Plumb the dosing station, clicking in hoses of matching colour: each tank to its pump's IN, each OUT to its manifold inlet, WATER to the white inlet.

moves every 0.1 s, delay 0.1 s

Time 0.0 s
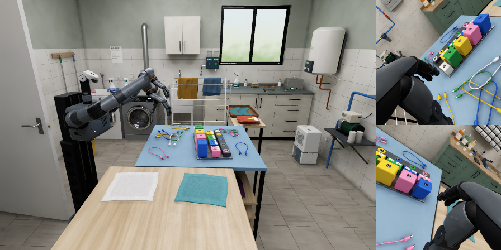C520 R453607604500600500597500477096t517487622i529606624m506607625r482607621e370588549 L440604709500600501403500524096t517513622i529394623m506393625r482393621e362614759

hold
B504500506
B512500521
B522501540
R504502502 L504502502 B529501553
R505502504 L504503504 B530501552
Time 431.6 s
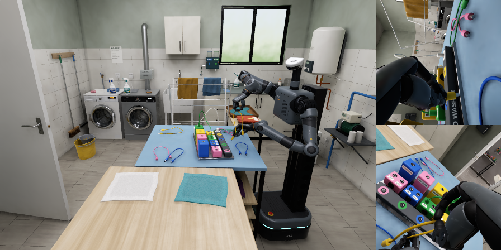C520 R591618648500600500401500486000t516538609i524550610m506545563r486543556e621566745 L591668650425565485539524411000t515458624i524452624m506447625r487453621e699664580

hold
R499497500i500493495 L499497500
R498492500500501501500 L498492501499501499500
R494484499499502503500t502508495 L494483502499504497500
R488477499499503505500t502508496 L488474504498507494500
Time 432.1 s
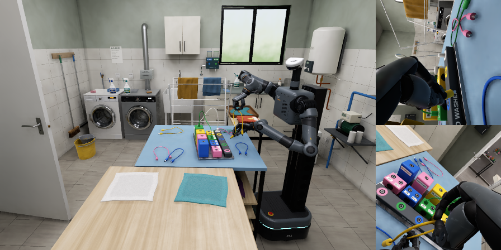C520 R590616648499600499401499487000t516538609i524550610m506545563r486543556e622566744 L590666650426566485538523410000t514458624i524453624m506447625r487453621e698664580

R480475500499504506500e504490497 L481470506497511491500
R473476502498504506500e503493498 L473470508496514489500
R467479501498504506500e500497496 L467473506496514489500
R463483498498504506500e498498491 L464477504497511490500
R459486494498504507500i500494496e496500486 L461480502499508493500
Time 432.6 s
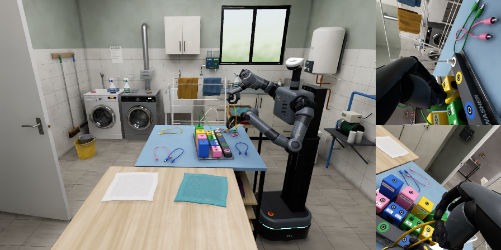C520 R576603647488599497401488494000t516537609i524550610m506545563r486543556e623562743 L577651653437577495521511403000t514458624i524453624m506447625r487453621e669656578

R457488490498504508500t502509495i500493495e493503481 L458482498499505497500
R455491487498505508500t502510495i499492494e492504478 L456485495500502499500
R454492486498505508500t502511494i499491493e492505475 L456487494
R454492488498505508500t502512493i499490492e493506474 L456488494
R455492490497505508500t503513493i499489492e495507475 L456488494
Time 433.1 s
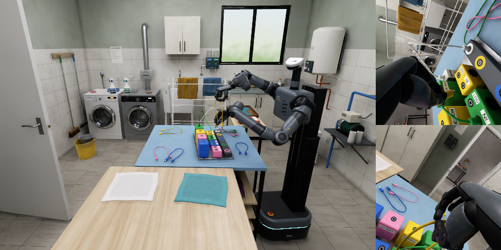C520 R551597641474597495403475503000t516538609i524550609m506545563r486543556e619563732 L554643651441581499515509402000t514458624i524453624m506447625r487453621e648645584

R456492492497504508500t503514492i499488491e495508475 L456490494
R457493493498504508500e496509474 L456492494
R459498494498504508500e496511474 L459496494
R463502495498504507500e497512476 L463501495
R472504496498503506500 L472504496t505477491
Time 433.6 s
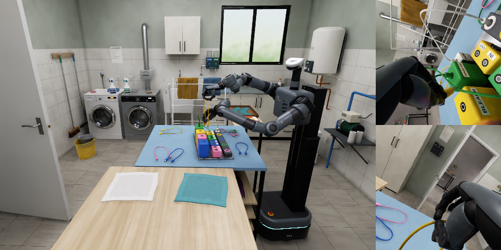C520 R528594637461592494408462512000t516538609i524550609m506545563r486543556e617568717 L531639648441581499514509401000t514458624i523453624m506447625r487453621e635633593

R483505497 L483505498
R493504499499501502500 L492504498
R499501500t502510494i499491494
Rt502507496i500494496
hold
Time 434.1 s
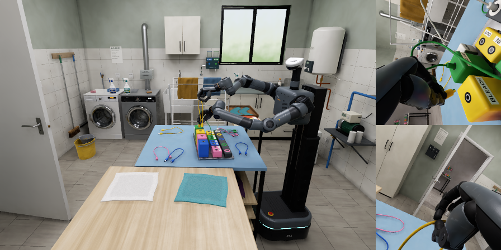C520 R521596636457590494410458515000t516538609i524550609m506545563r486543556e616572711 L524641647441581499514509401000t514458624i523453624m506447625r487453621e631627597

hold
hold
R500500500
hold
hold
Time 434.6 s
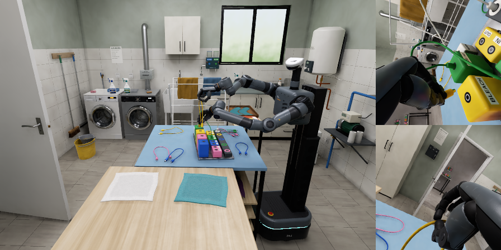C520 R521596636457590494410458515000t516537609i524550609m506545563r486543556e616572711 L524641647441581499515509401000t514458624i523453624m506447625r487453621e631627597

hold
hold
hold
hold
hold
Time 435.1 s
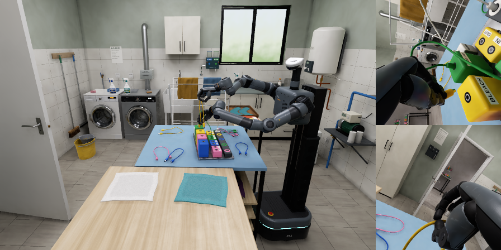C520 R521596636457590494410458515000t516537609i524550609m506545563r486543556e616572711 L524641647441581499515509401000t514458624i523453624m506447625r487453621e631627597

hold
hold
hold
hold
hold
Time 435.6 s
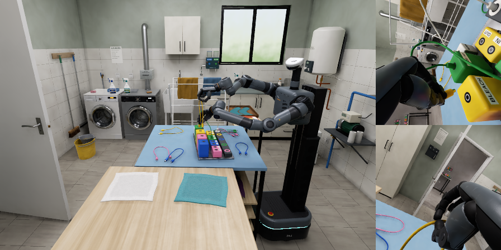C520 R521596636457590494410458515000t516537609i524550609m506545563r486543556e616572711 L524641647441581499515509401000t514458624i523453624m506447625r487453621e631627597

hold
hold
hold
hold
hold
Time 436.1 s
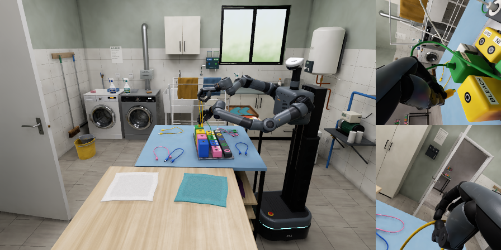C520 R521596636457590494410458515000t516537609i524550609m506545563r486543556e616572711 L524641647441581499515509401000t514458624i523453624m506447625r487453621e631627597

hold
hold
hold
hold
hold
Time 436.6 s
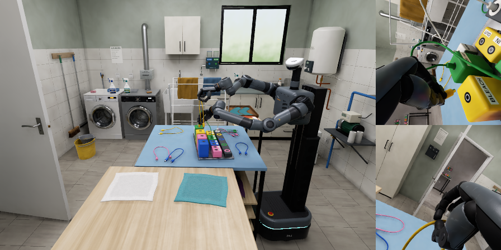C520 R521596636457590494410458515000t516537609i524550609m506545563r486543556e616572711 L524641647441581499515509401000t514458624i523453624m506447625r487453621e631627597

hold
hold
hold
L501500500495500498500
L501501500489500497500
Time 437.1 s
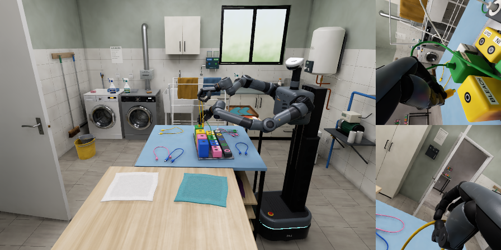C520 R521596636457590494410458515000t516537609i524550609m506545563r486543556e616572711 L524641647441581498515508401000t514458624i523453624m506447625r487453621e631627597

L501500500487500496500
L502501500488500496500
L503501500488500496500
L502502499488500496500
L501500499
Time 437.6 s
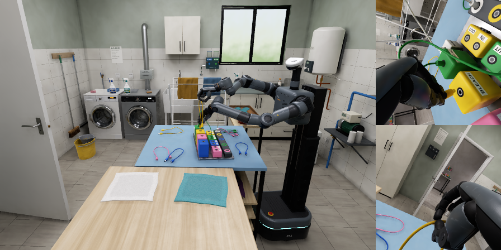C520 R521596636457590494410458515000t516537609i524550609m506545563r486543556e616572711 L525642646447582479514484402000t514458624i523453624m506448625r487453621e627620598

L501500500498500499500
hold
hold
hold
hold
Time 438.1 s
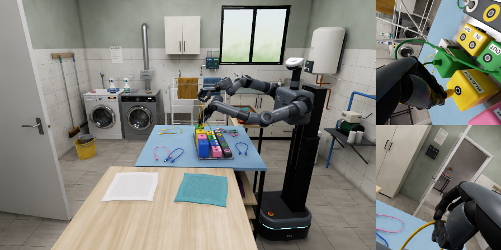C520 R521596636457590494410458515000t516537609i524550609m506545563r486543556e616572711 L525642645448582475514480403000t514458624i523453624m506448625r487453621e626617599

hold
L501500501
hold
hold
hold
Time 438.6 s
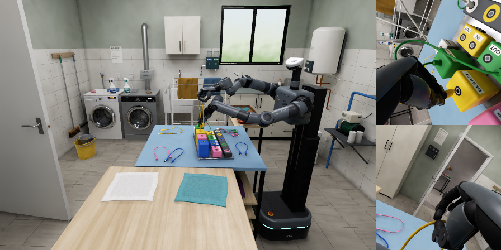C520 R521596636457590494410458515000t516537609i524550609m506545563r486543556e616572711 L525642646449582476514480403000t514458624i523453624m506448625r487453621e626617599

hold
hold
hold
hold
hold
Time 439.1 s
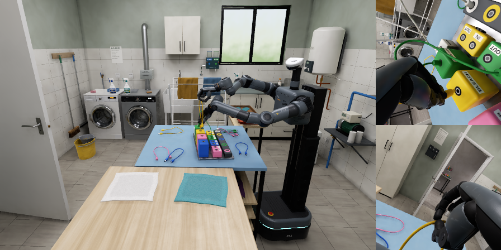C520 R521596636457590494410458515000t516537609i524550609m506545563r486543556e616572711 L525642646449582476514480403000t514458624i523453624m506448625r487453621e626617599

hold
hold
hold
hold
hold
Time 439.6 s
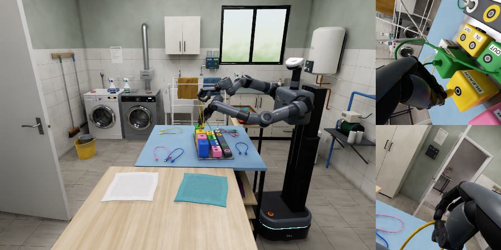C520 R521596636457590494410458515000t516537609i524550609m506545563r486543556e616572711 L525642646448582476514480403000t514458624i523453624m506448625r487453621e626617599

hold
hold
hold
hold
hold
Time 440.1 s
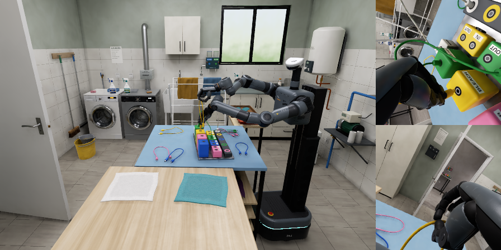C520 R521596636457590494410458515000t516537609i524550609m506545563r486543556e616572711 L525642646448582476514480403000t514458624i523453624m506448625r487453621e626617599

hold
hold
hold
hold
hold
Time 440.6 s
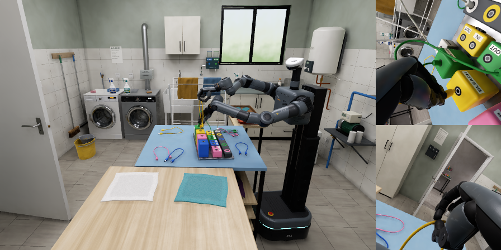C520 R521596636457590494410458515000t516537609i524550609m506545563r486543556e616572711 L525642646448582476514480403000t514458624i523453624m506448625r487453621e626617599

hold
hold
hold
hold
hold
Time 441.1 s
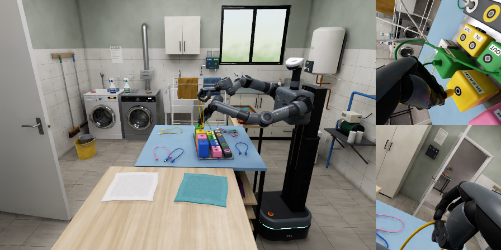C520 R521596636457590494410458515000t516537609i524550609m506545563r486543556e616572711 L525642646448582476514480403000t514458624i523453624m506448625r487453621e626617599

L500501500
L500502499
L501502498
L501502498
L501502499
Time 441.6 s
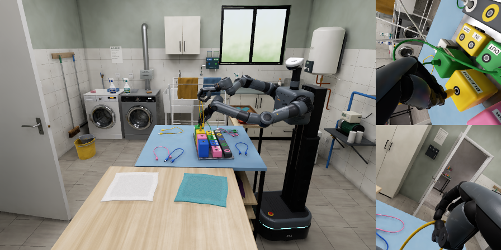C520 R521596636457590494410458515000t516537609i524550609m506545563r486543556e616572711 L525643645449582476514480403000t514458624i523453624m506448625r487453621e627618599

L500503500
L500504500
L500505501
L499504504
L498504506
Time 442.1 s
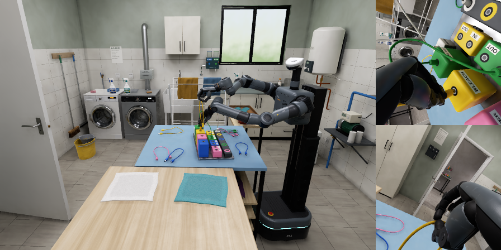C520 R521596636457590494410458515000t516537609i524550609m506545563r486543556e616572711 L525645645448582476514480403000t514458624i523453624m506448625r487453621e627619599

hold
hold
hold
hold
hold
